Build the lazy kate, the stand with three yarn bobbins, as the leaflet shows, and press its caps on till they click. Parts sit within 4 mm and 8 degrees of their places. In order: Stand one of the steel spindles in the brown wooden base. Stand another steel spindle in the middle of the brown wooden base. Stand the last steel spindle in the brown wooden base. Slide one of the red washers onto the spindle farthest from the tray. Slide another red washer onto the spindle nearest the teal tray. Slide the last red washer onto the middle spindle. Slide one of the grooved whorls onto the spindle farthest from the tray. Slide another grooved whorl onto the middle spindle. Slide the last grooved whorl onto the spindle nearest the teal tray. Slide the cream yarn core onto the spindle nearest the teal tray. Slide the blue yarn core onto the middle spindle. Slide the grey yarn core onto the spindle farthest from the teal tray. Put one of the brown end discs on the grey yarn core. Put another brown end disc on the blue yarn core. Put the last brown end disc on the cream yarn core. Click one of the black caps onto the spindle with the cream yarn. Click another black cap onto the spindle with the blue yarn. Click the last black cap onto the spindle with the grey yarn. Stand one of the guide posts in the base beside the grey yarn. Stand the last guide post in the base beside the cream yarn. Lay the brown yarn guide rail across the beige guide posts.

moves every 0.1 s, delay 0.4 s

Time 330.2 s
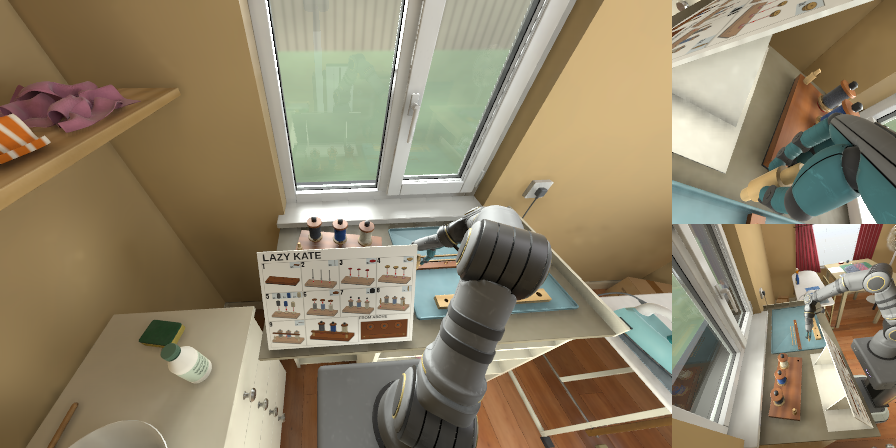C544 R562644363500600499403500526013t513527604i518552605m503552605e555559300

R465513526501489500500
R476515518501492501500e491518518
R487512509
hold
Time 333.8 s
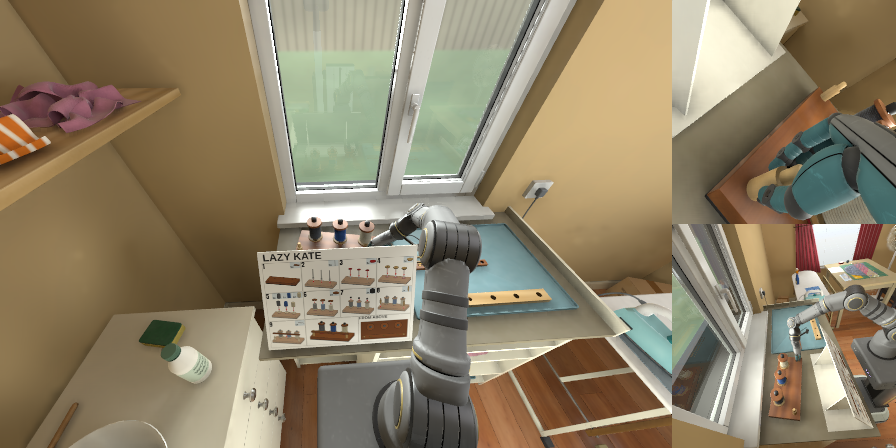C544 R538662381498600503400498498013t513527605i518552605m503552605e550576318

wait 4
Rt501508498i500494499m500498499
Rt500501500i500499500m500499500
Rt500499500i500501500m500501500
Rt500498500i500502500m500502500
Rt500498500i500502500m500503500
Rt500498500i500503500m500503500
Rt500494500i500506500m500506500
Ri500505500
hold
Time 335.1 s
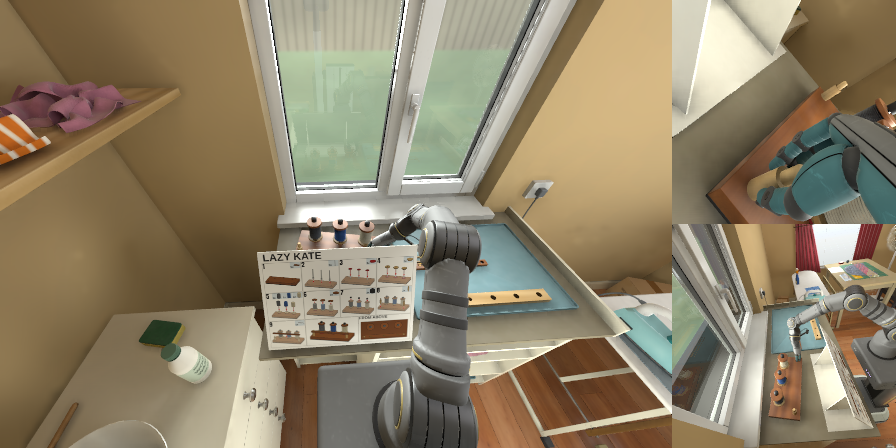C544 R537663381498600503400498498017t513524605i518554606m503554605e550576319

hold
Rt500500499
hold
hold
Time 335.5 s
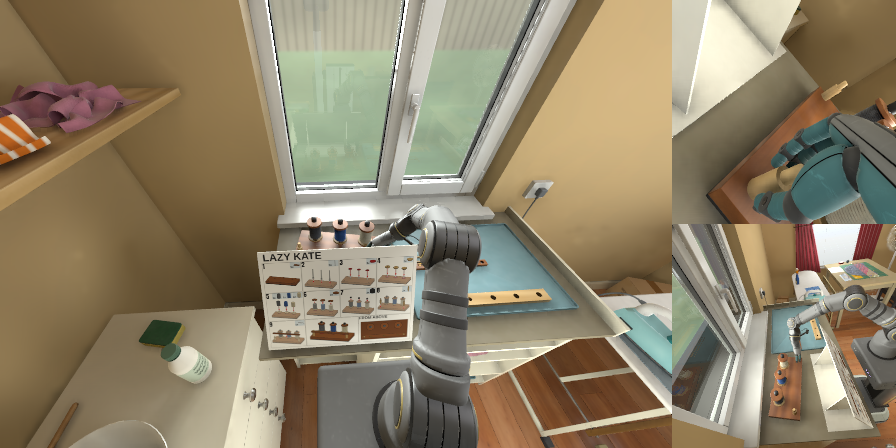C544 R537663381498600503400498498027t513519605i518559606m503559605e550576319

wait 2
R501488500
R501475500
R501457500
R502447499
R506444497
R512450495499501500500t500497500i500502499m500502500
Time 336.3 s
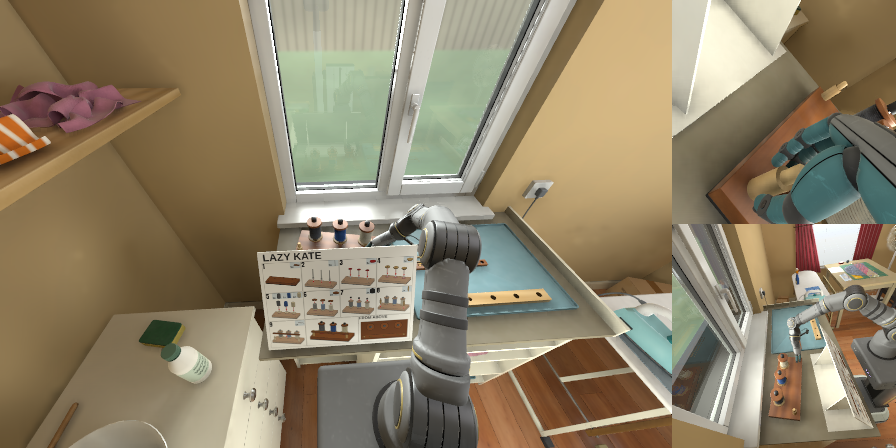C544 R537662381498600503400498498029t513519604i518560606m503560605e550576318

R518464494499507500500
R521476494498514500500i500502500
R524486493498520499500
R528491491498523499500
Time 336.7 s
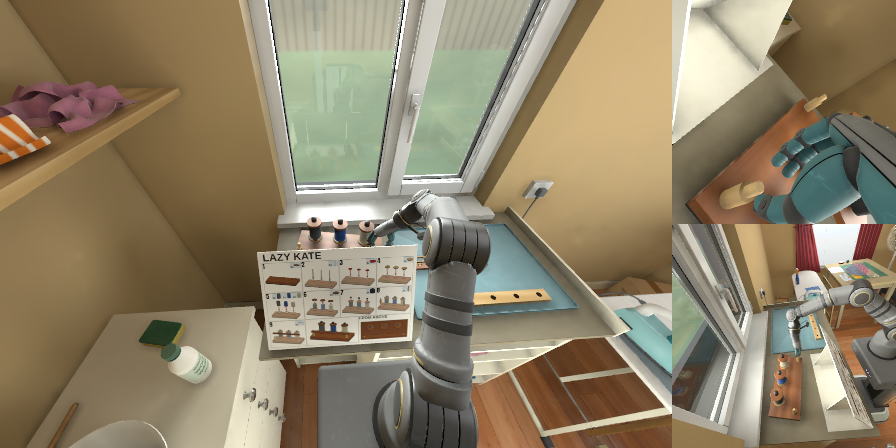C544 R538646381498600503400498498029t513519604i518560606m503560605e549569314

R533495490498524499500
R536498489498524499500
R537500489498524499500
R537502490499524499500
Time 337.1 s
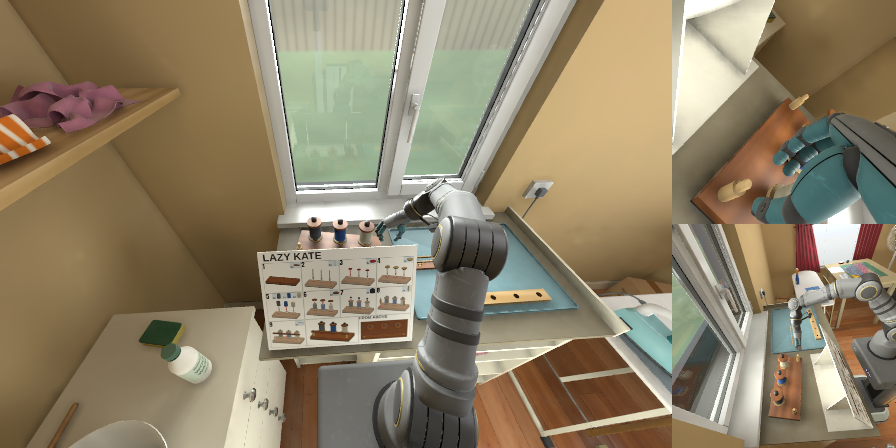C544 R544636379499600502401498510033t513516604i518562605m503562605e550564308

R537504491499525499500
R537506492498525499500
R537509493498524499500
R537512495498524498500
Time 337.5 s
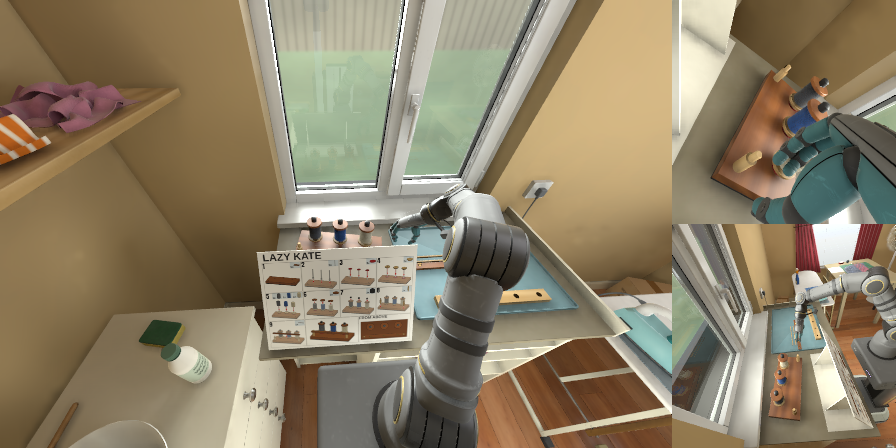C544 R556635376500600500407500537033t513516604i518562606m503562605e552560303

R537515497498524498500
R536518498498524498500
R536521500499524499500
R536524501499524499500
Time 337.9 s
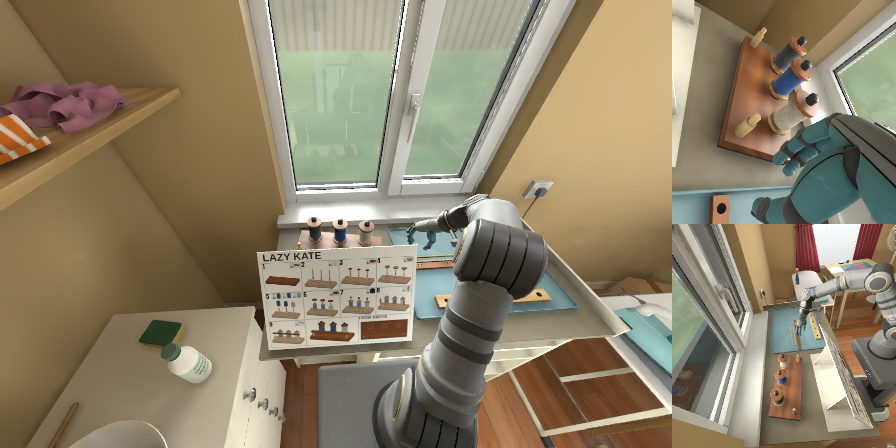C544 R568637373501600498421502562033t513516604i518562606m503562605e553558299

R536526503498524499500
R535528504498524498500e506512514
R535528504498525498500
R535528504499524498500
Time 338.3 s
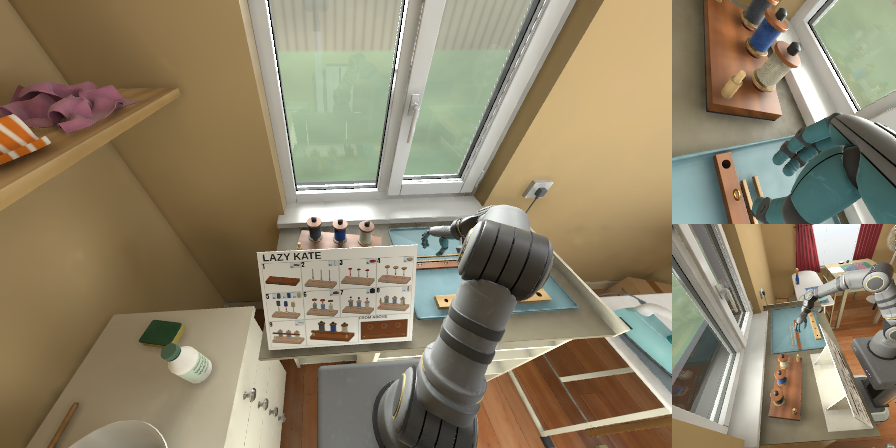C544 R580643372502600495441505581033t513516604i518562606m503562605e555559300

R531525503499523498500
R526523502499521499500
R518523502499514499500
R512523502
